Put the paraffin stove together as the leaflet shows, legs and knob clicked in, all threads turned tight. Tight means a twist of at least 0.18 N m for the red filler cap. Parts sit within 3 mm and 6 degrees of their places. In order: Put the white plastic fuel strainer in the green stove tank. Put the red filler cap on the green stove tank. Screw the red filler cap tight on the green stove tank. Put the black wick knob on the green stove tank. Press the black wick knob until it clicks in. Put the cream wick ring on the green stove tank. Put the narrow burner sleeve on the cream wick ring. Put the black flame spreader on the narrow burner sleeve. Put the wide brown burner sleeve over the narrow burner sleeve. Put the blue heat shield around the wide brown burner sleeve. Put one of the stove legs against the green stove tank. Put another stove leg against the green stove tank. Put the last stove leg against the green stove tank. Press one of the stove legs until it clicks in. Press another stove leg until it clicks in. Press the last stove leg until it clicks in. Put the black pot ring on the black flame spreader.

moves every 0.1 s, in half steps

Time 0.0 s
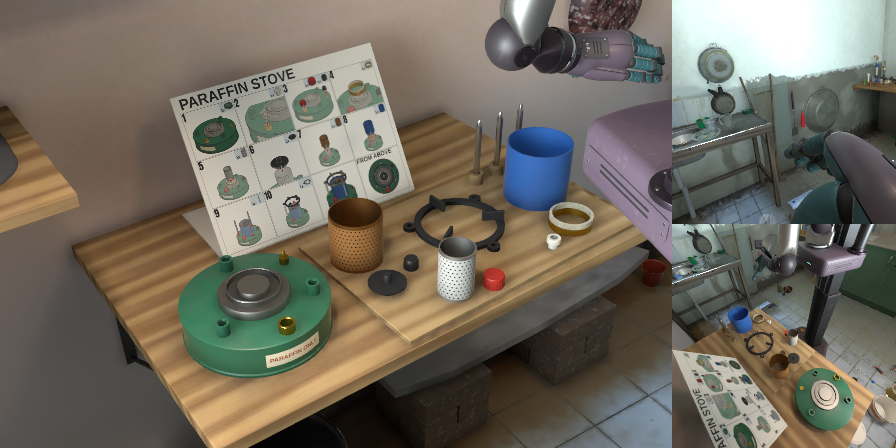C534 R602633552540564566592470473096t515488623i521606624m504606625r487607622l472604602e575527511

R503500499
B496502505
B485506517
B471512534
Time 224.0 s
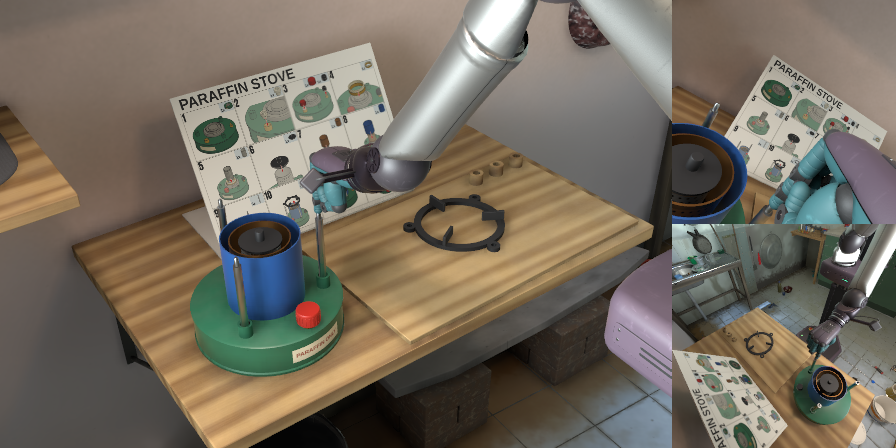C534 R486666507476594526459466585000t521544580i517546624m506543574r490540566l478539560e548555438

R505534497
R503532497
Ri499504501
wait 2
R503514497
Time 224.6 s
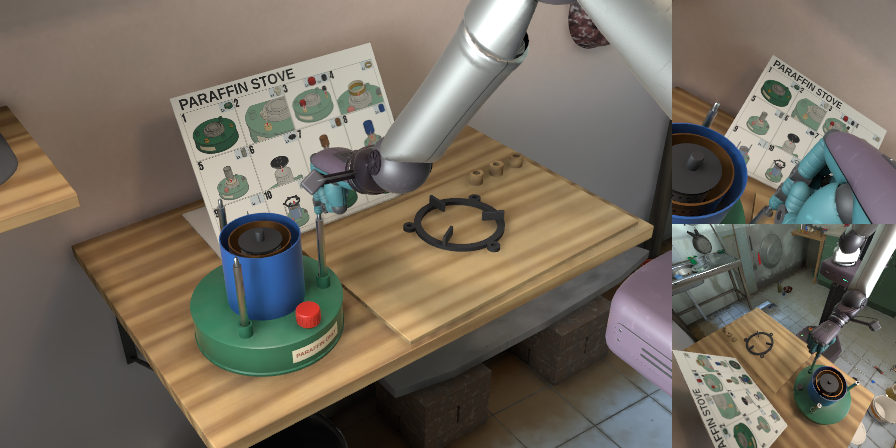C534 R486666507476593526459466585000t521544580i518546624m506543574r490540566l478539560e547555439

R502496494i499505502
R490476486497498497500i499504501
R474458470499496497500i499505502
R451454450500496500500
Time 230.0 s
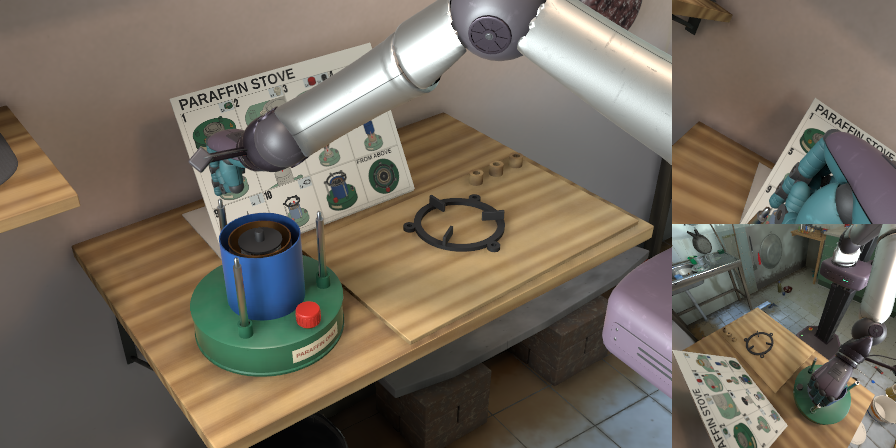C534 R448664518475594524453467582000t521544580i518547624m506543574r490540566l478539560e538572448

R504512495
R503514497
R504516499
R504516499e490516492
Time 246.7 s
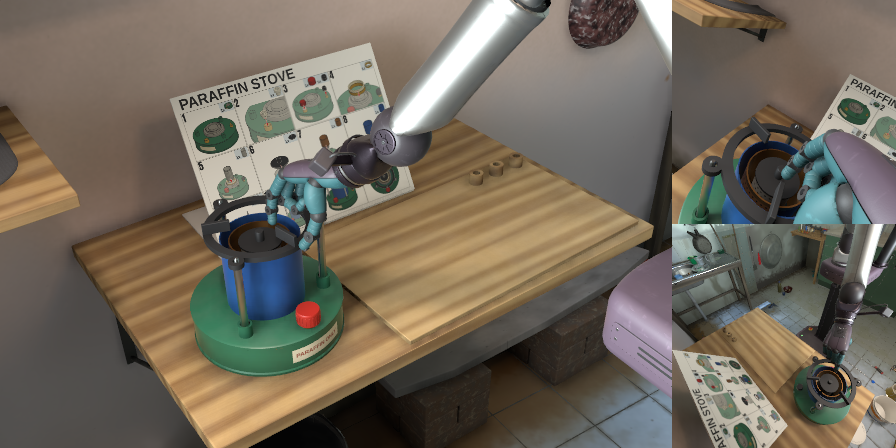C534 R475663490468594492432482571038t515510624i515584626m506543574r490540566l479539560e561549458

R539412483490508505500t500475499i500524498
R564406473483516507500
R581410466478520510500
R586422463477520511500
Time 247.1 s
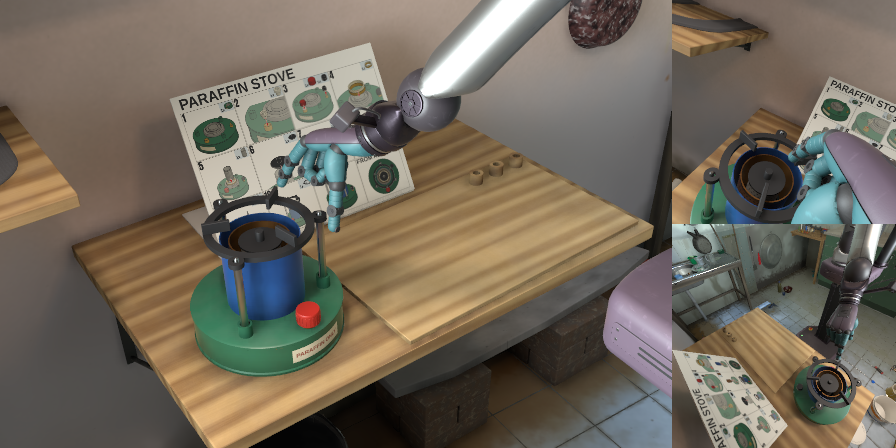C534 R484649486463592487438486578071t515488623i515605623m506543574r490540566l479539560e573539453

R581434466480518510500
R568446472482516509500
R554458478485512506500
R535472484490508505500
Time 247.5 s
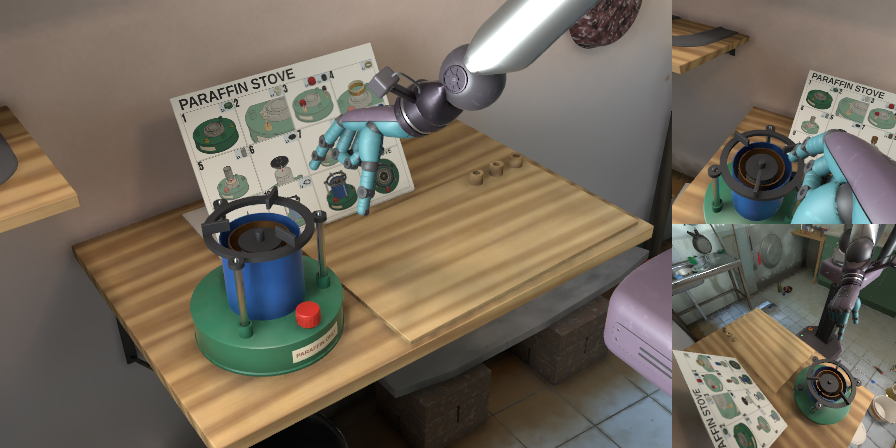C534 R494640481457588482446491584072t515488623i515605623m506543574r490540566l479539560e586532448

R520486492495504503500
hold
hold
hold
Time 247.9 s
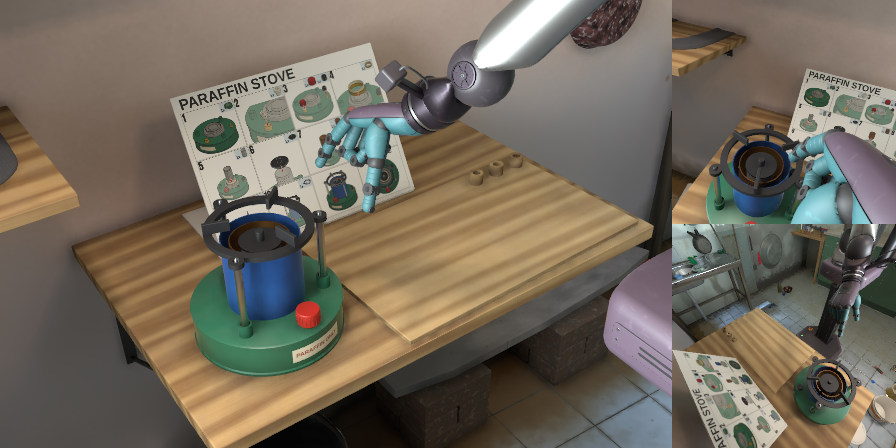C534 R496639481456588481447492584072t515488623i515605623m506543574r490540566l479539560e589531447

hold
hold
hold
hold
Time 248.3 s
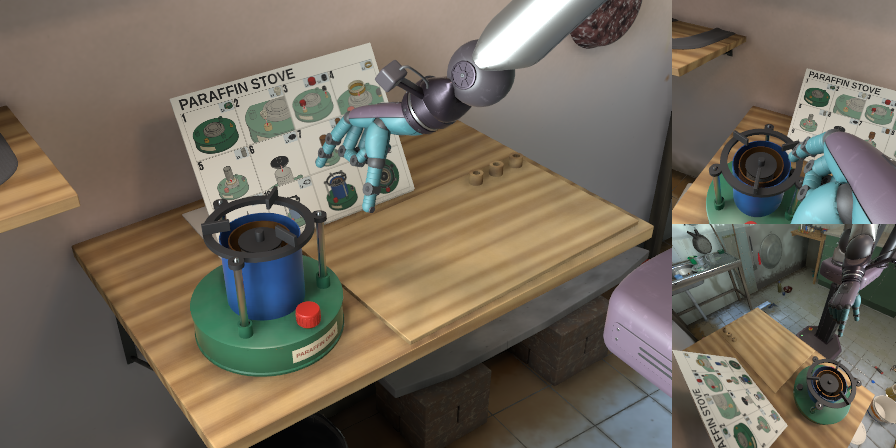C534 R496639481456588481447492584072t515488623i515605623m506543574r490540566l479539560e589531447

R503498499
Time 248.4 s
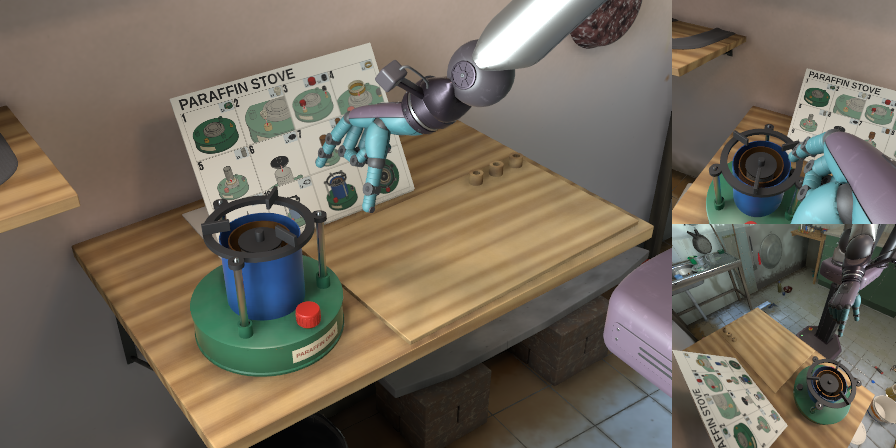C534 R496639481456588481447492584072t515488623i515605623m506543574r490540566l479539560e589531447

done
